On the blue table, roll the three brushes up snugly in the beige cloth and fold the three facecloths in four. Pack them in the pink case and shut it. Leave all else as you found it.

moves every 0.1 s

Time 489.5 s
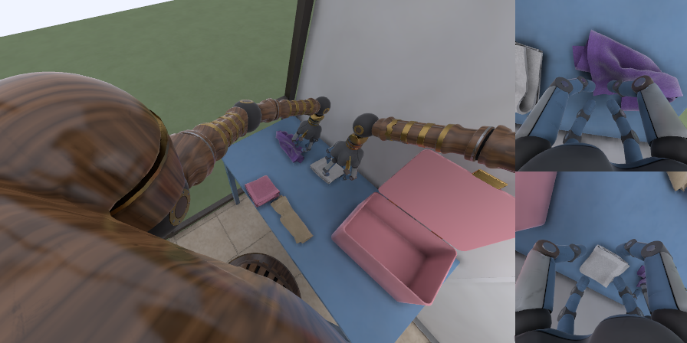C558 R593682366500600500457500590080t500450679i550500679m500550679r451500679e635560284 L566709426488599500402488487037t500529678i528500679m500472679r471500679e491605371 E535558

L502506499501501502500t500496500i495500500m500505500r505500500
L500507499t500496500i494500500m500505500r505500500
L499508499t500496500i494500500m500505500r505500500
L500507499t500496501i494500500m500505500r505500500
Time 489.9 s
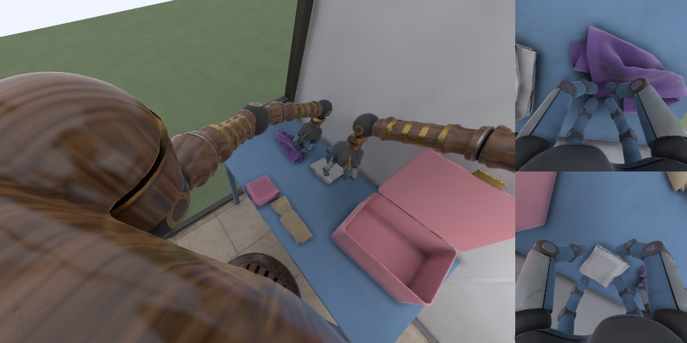C558 R593682366500600500457500590080t500450679i550500679m500550679r451500679e635560284 L567713427486599501402486488026t500523679i521500679m500478679r477500679e496606369 E535558

L501506498t500496501i494500500m500505500r506500500
L505503497t500495500i494500500m500506500r506500500
L508500496t500494499i494500499m500504500r506500499
L509499496t500494500m500504501r506499500
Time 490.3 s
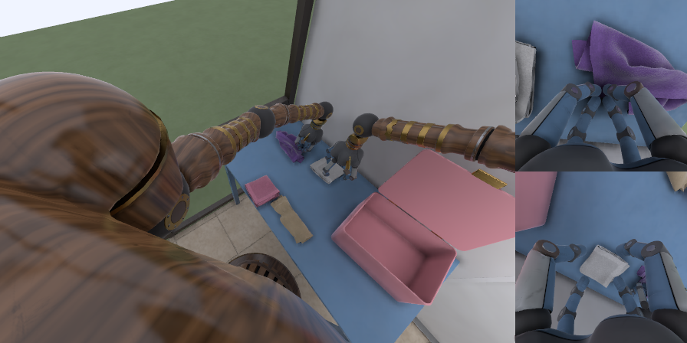C558 R593682366500600500457500590080t500450679i550500679m500550679r451500679e635560284 L569715427486599501402486488013t500518679i514501679m500486678r483501679e501607366 E535558

L509499496t500495500r504499500
L510499497t500498499i497499499m500501500r503500498
L510499496t500495497i491498497m500506497r509499495
L509499495t500493496i488498495m500508495r512499494
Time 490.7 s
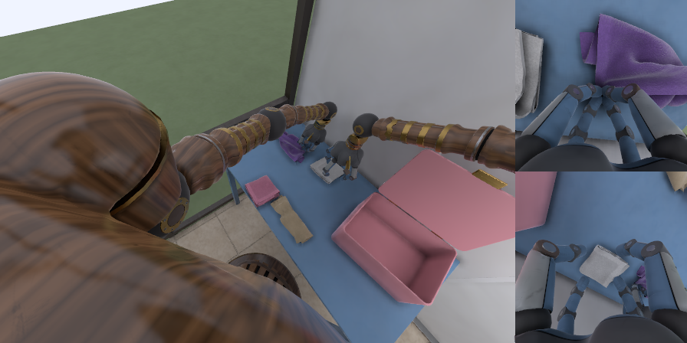C558 R593682366500600500457500590080t500450679i550500679m500550679r451500679e635560284 L574716427486599501402486488004t500514679i511502678m500490677r487501679e511605362 E535558

L508498494t500493496m500508495
L505498494e532496477
L502497493t500494497m500507496r508499495e522499483
Li492498496m501507497e511502489
